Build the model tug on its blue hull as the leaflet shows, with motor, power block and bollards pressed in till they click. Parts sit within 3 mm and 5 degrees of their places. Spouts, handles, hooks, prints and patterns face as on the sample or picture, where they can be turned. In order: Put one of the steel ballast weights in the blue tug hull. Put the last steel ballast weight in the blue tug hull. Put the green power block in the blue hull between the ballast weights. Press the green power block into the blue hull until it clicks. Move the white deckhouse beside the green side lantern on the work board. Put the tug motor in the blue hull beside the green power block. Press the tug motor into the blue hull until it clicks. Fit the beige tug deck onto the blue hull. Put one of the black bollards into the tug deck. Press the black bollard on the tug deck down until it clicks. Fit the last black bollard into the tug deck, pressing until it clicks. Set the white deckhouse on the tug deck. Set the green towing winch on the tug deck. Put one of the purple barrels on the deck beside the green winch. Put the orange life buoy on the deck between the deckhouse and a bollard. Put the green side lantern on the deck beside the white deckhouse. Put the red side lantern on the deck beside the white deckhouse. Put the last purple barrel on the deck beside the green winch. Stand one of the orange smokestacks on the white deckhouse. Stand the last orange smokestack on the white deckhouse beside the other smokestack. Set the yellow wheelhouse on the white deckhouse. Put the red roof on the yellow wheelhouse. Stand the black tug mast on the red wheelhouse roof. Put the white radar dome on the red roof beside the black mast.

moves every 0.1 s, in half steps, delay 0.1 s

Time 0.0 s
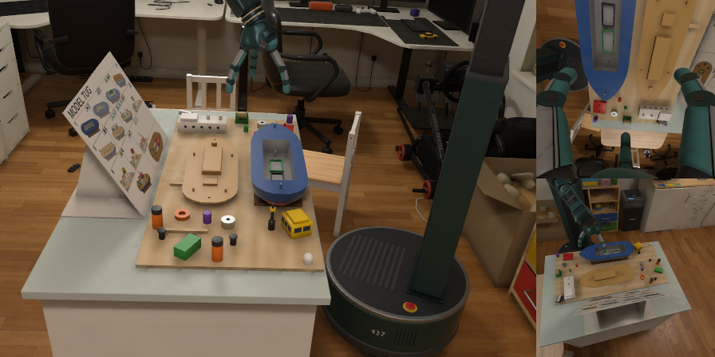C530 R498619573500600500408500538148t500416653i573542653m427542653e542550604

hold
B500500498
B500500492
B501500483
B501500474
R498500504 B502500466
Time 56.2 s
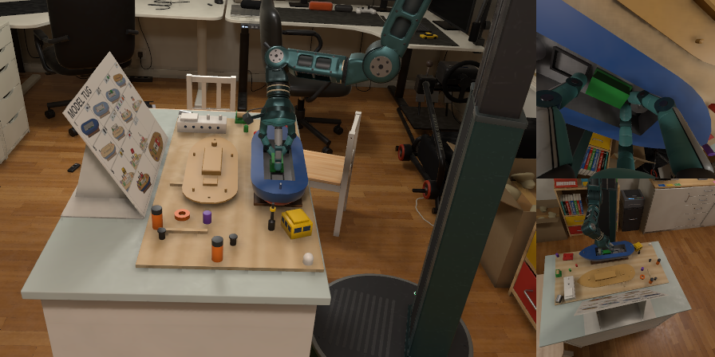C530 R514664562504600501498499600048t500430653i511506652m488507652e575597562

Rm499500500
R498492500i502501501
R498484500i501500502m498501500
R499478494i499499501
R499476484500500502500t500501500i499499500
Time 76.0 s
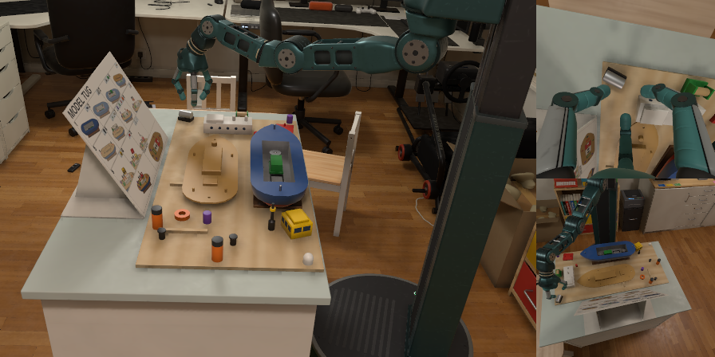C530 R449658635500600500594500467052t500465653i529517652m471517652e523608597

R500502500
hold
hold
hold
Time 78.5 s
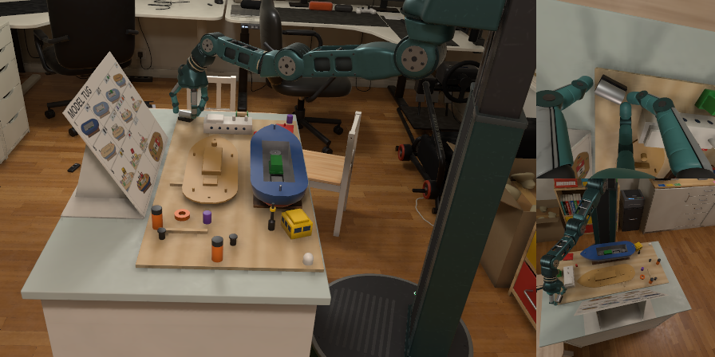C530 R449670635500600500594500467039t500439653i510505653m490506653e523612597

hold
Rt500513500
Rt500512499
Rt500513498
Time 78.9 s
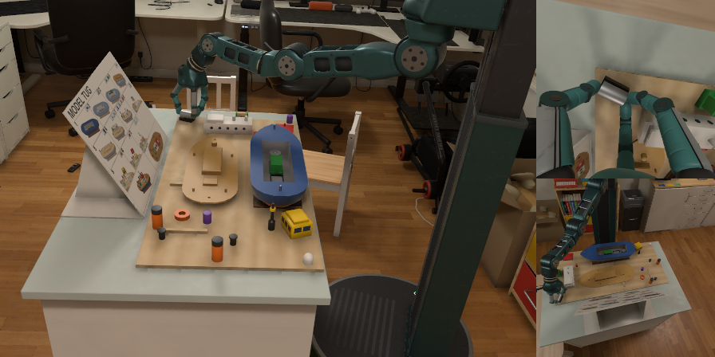C530 R449670635500600500594500467031t500451653i510506653m490506653e523612597

Rt500513498i499499500m501499500
Rt500513498i497499499m502499499
Rt500513498i496498499m504498499
Ri495497498m505497498
Ri494497497
Rm506496497
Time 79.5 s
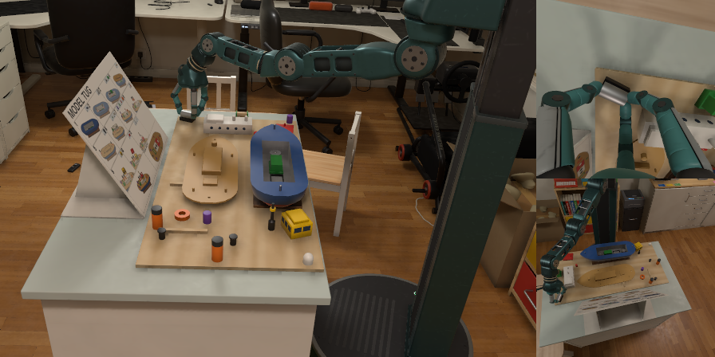C530 R449670635500600500594500467029t500454653i510506653m490506653e523612597

hold
hold
R500496500
R500488500e500492498
R500476500e500480498
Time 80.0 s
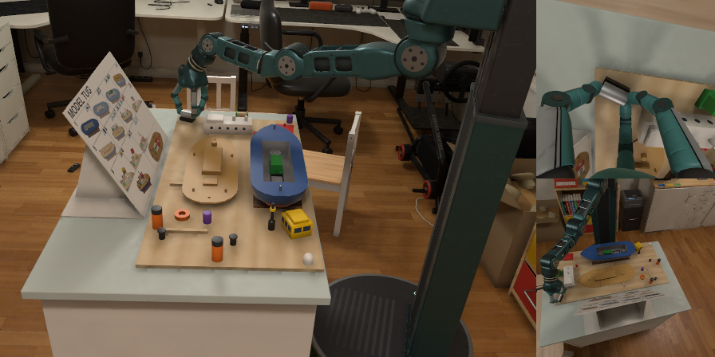C530 R449670635500600500594500467029t500454653i509505653m491505653e523612597

R500466500e500470498
R500458500e502468496
R500456500e502468498
R500460500e500468498
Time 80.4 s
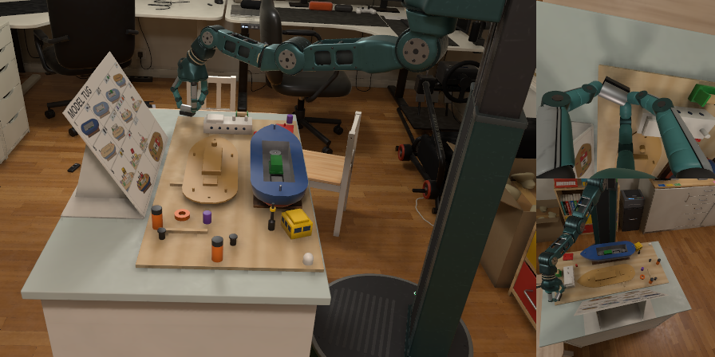C530 R449663635500600500594500467029t500454653i509505653m491505653e523607597

R500468500e500468498
R500468500e502468498
R500466500e502466498
R500464500e502464498
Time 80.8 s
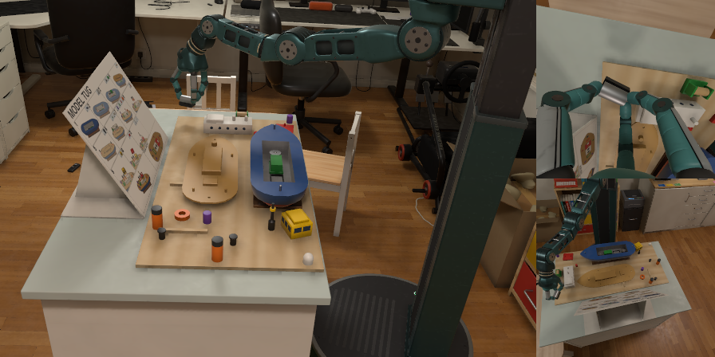C530 R449656635500600500594500467029t500454653i509505653m491505653e523600597

R500466500e502464498
R500464500e500466498
R500466500e500468498
R500466500e502468496
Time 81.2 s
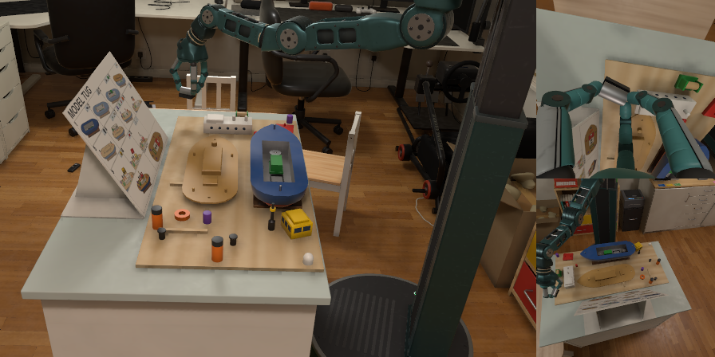C530 R449649635500600500594500467029t500454653i509505653m491505653e523593597

R500466500e502466496
R500466500e502464498
R500464500e500464498
R500464500e502466498
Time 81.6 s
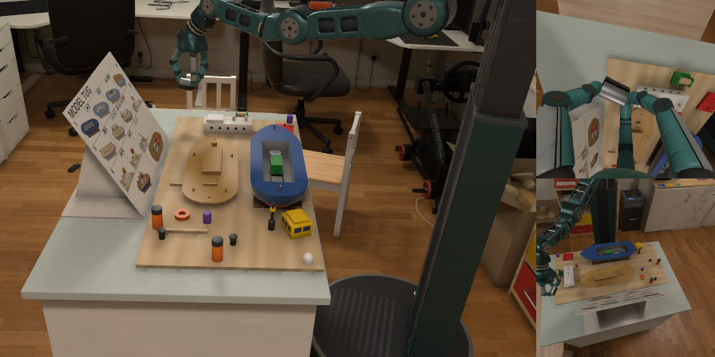C530 R449642635500600500594500467029t500454653i509505653m491505653e523586597

R500466500e502466498
R500464500e502466498
R500468500e502466498
R500464500e500466498
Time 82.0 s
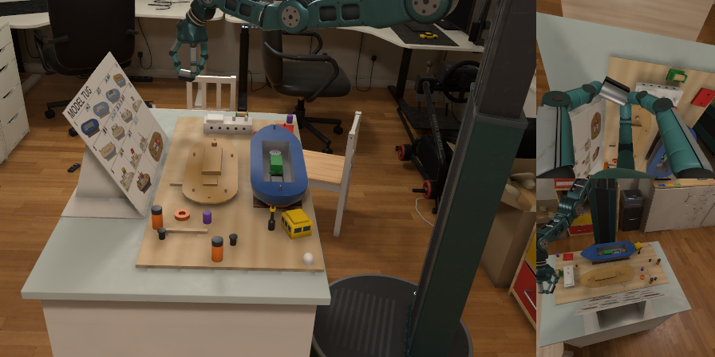C530 R449634635500600500594500467029t500454653i509505653m491505653e523578597

R500466500e502466496
R500464500e500466498
R500466500e502466496
R500466500e500466498
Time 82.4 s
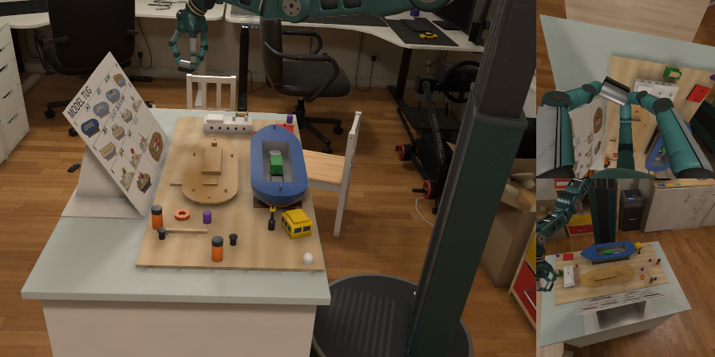C530 R449627635500600500594500467029t500454653i509505653m491505653e523571597

R500468500e500468498
R500466500e502468496
R500466500e502466496
R500464500e502464498
